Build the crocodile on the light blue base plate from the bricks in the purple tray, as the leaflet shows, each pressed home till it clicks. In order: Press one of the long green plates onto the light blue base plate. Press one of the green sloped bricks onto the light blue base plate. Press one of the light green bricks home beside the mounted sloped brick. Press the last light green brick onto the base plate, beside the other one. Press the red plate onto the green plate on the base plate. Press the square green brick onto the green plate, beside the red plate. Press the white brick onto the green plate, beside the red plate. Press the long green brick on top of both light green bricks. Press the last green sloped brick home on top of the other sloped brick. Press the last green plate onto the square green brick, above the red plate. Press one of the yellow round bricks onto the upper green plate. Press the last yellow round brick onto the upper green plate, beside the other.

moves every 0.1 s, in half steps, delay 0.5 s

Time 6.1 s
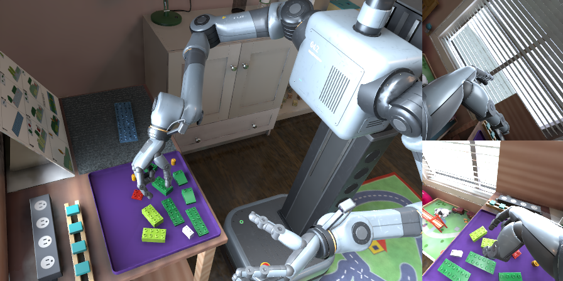C544 R482682387535586463416512447026t517517623i526575625m506544575r487540567e510622505 L533638325404497527527492596096t517513622i529394623m506393625r482393621e667654366

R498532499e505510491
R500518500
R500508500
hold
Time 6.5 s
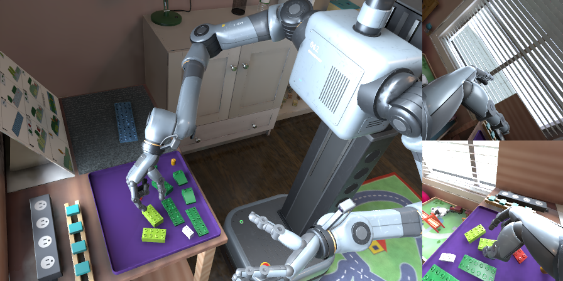C544 R478695383536585462416512447026t517517623i526575625m506544575r487540567e511629498 L533638325404497527527492596096t517513622i529394623m506393625r482393621e667654366

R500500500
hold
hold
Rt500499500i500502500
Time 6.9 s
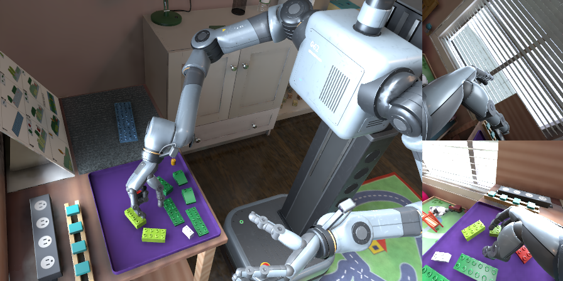C544 R478700383536585462416512447026t517517623i526575625m506544575r487540567e512631497 L533638325404497527527492596096t517513622i529394623m506393625r482393621e667654366

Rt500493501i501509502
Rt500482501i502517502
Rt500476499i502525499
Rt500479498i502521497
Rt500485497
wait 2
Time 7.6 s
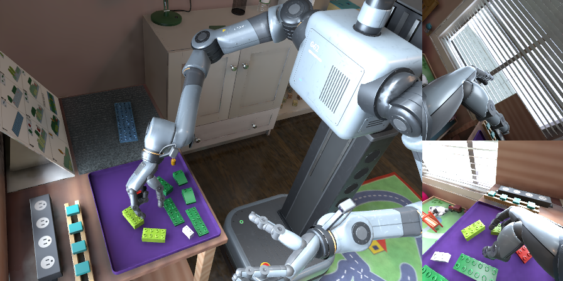C544 R478700383536585462416512448029t517516624i526578625m506544575r487540567e512631497 L533638325404497527527492596096t517513622i529394623m506393625r482393621e667654366

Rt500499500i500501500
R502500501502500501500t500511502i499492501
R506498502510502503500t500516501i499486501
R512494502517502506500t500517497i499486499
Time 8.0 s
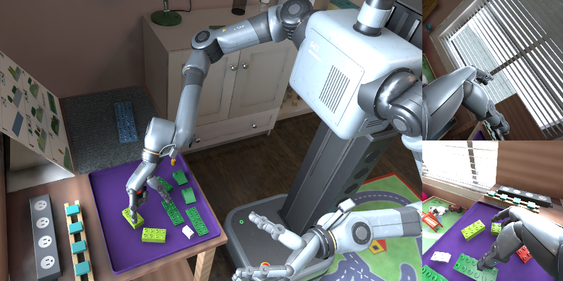C544 R478700383536585462416512448068t517489622i529604624m506544575r487540567e512631497 L533638325404497527527492596096t517513622i529394623m506393625r482393621e667654366

R516492503519502506500t500512492i499488493
R518494504520504504500t500512486i499488486
R521494507520504504500t500512487i499488486
R527492509520502504500t500505497i500497498
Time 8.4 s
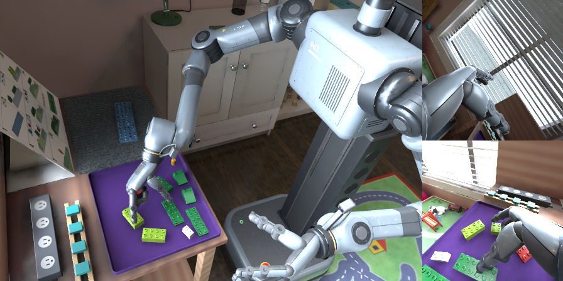C544 R478700384535586463415512448063t517492623i528600625m506544575r487540567e512631497 L533638325404497527527492596096t517513622i529394623m506393625r482393621e667654366

R530492510520502504500t501506499i500495500m500500498r500500498
R534492511520504504500t500501498i500498497m500500499r500500499
R538492512520504504500i500498495m500501500
R540492513520502504500t500500498i500500497m500500501r500500501
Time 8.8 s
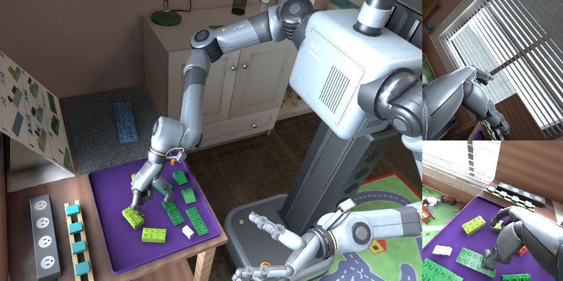C544 R481699385531592475414515452034t517512613i527581615m506544575r487540567e511630495 L533638325404497527527492596096t517513622i529394623m506393625r482393621e667654366

R539496515520502504500e494488487
R536498512518502502500
R530502510520502502500
R523506506520504502500
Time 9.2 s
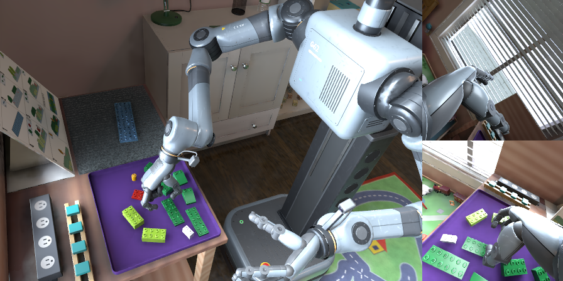C544 R488697388526596487412519457025t517518609i527575610m506544574r487540566e510628494 L533638325404497527527492596096t517513622i529394623m506393625r482393621e667654366

R518512504520504502500
R512514502518502502500
R504514501
R502514501
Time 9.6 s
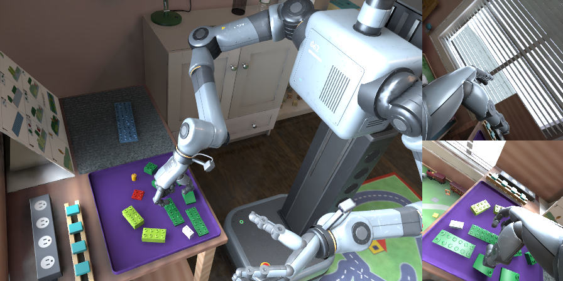C544 R496697391523597501410522462025t517518608i527576609m506544575r487540567e509626491 L533638325404497527527492596096t517513622i529394623m506393625r482393621e667654366

R502510501
R500504500500500500500
hold
hold
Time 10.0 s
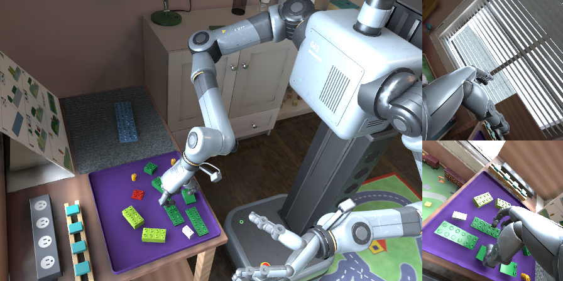C544 R499699392521597513409525467025t517518608i527576609m506544575r487540567e509626485 L533638325404497527527492596096t517513622i529394623m506393625r482393621e667654366

R500500500
hold
R500506500
R500520500500502500500
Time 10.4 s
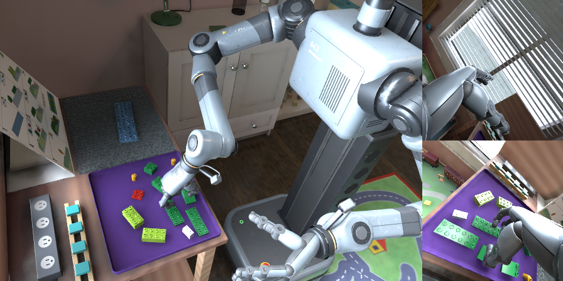C544 R499701393521597514409525467025t517518608i527576609m506544575r487540567e510627484 L533638325404497527527492596096t517513622i529394623m506393625r482393621e667654366

R501532498
R501530498500502500500
R500522500
hold
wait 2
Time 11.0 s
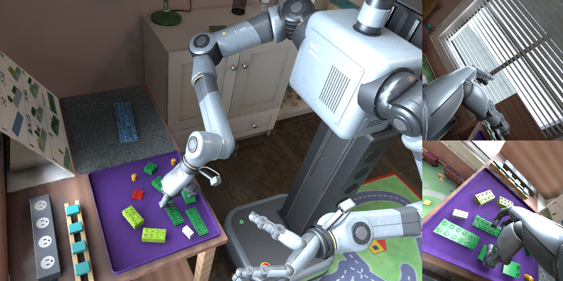C544 R499704393522597514409525468025t517518608i527576609m506544575r487540567e511629483 L533638325404497527527492596096t517513622i529394623m506393625r482393621e667654366

L500500500
Ri500501501
R497502501
R489502501
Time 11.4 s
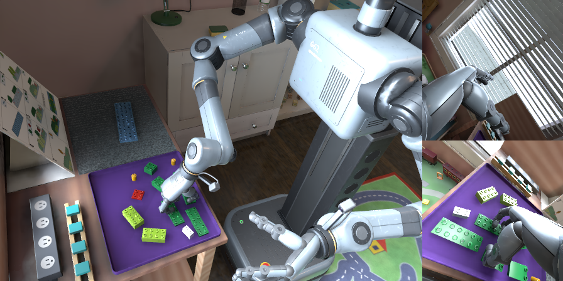C544 R499707392521597513408525468025t517518608i527575608m506544575r487540567e512631483 L533638325404497527527492596096t517513622i529394623m506393625r482393621e667654366

R481502500i500502502
R477502501
R475502500
R474502502
R479502501
hold
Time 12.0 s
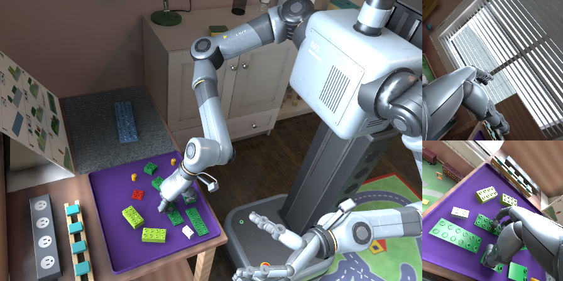C544 R498708392521597513409525468025t517518608i526574609m506544575r487540567e512630483 L534638325404497527527492596096t517513622i529394623m506393625r482393621e667654366

R496502501
hold
R499502502i500503500
hold
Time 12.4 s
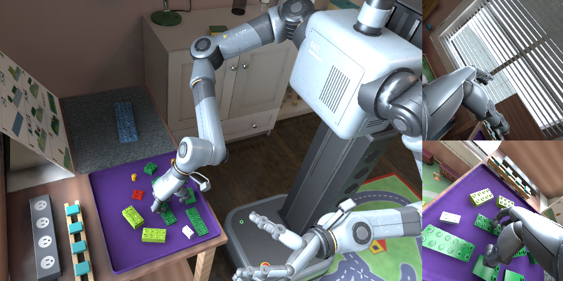C544 R493707392521597513408525468025t517518608i526574609m506544575r487540567e511630482 L533638325404497527527492596096t517513622i529394623m506393625r482393621e667654366

R499490502
R499474502
R491466495495500509500i500499500
R482468490489500520500
R477478488485500527500
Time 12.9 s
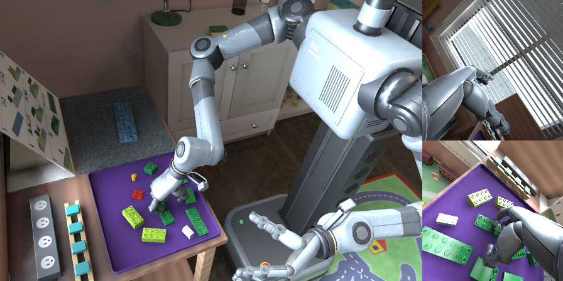C544 R492707392521597513408525468025t517518608i527575609m506544575r487540567e511630482 L533638325404497527527492596096t517513622i529394623m506393625r482393621e667654366

R477494488482500530500
R482508490484500524500i500499500e506512508
R491516495487502519500e505512504
R496516499494500511500
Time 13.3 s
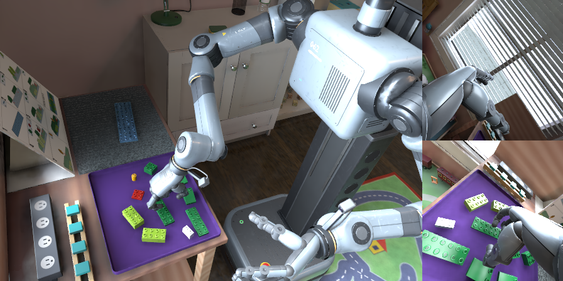C544 R490702391517598511407519468026t517518608i527576609m506544575r487540567e510628483 L533638325404497527527492596096t517513622i529394623m506393625r482393621e667654366

R500510500
R500504500499500502500
hold
hold
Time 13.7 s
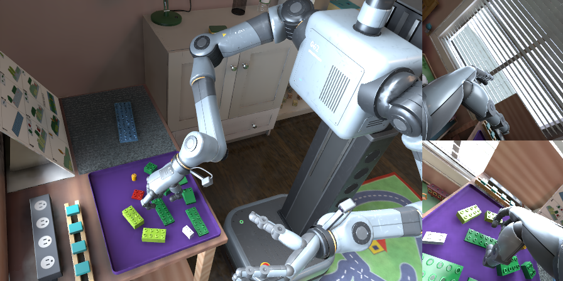C544 R485702389496600498406496467025t517518608i527575609m506544575r487540567e511630486 L533638325404497527527492596096t517513622i529394623m506393625r482393621e667654366

R502510501
R503522499501498498500
R501530498
R500530500
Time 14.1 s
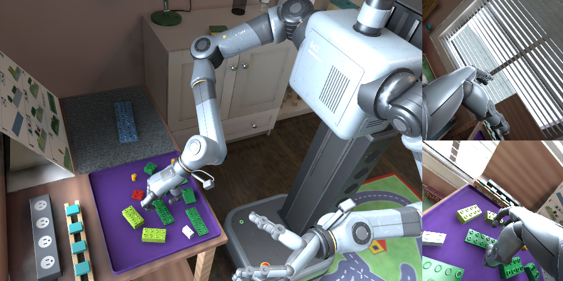C544 R485703389494600497406493467025t517518608i527575609m506544575r487540567e512631486 L533638325404497527527492596096t517513622i529394623m506393625r482393621e667654366

R500524500
R500516500
R500508500
hold
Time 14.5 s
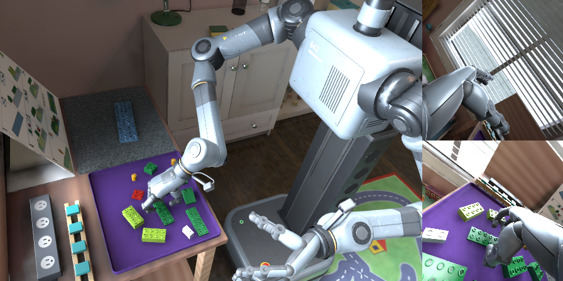C544 R485707388495600497406494466025t517518608i527575609m506544575r487540567e513633485 L533638325404497527527492596096t517513622i529394623m506393625r482393621e667654366

hold
Rt500505500i500495500
hold
R499502502i499495500
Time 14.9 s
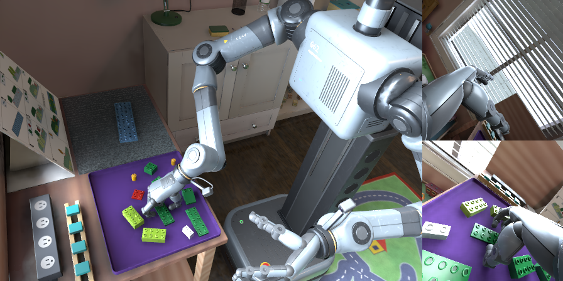C544 R485711388495600497406494466025t517518608i527575609m506544575r487540567e514635485 L533638325404497527527492596096t517513622i529394623m506393625r482393621e667654366

Ri500495500
Rt500502500i500495499
Ri500495499
Rt499500500i500499500
Rt500501499i500498499m500500499r500500499
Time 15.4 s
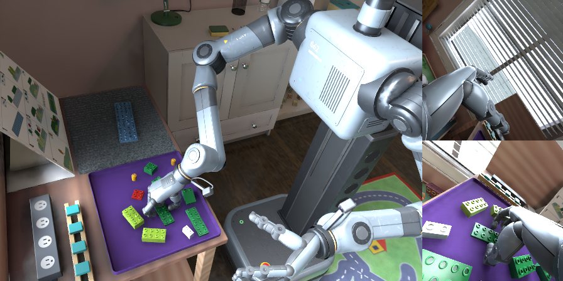C544 R485711388495600497406494466019t517521607i526571609m506544575r487540567e514635485 L533638325404497527527492596096t517513622i529394623m506393625r482393621e667654366

Rt500502500i500497499m500500497r500500497
hold
Rt501503500i500496499m500500497r500500497
Rm500500497r500500497
Rm500500497r500500497
Rt500502499m500500497r500500497
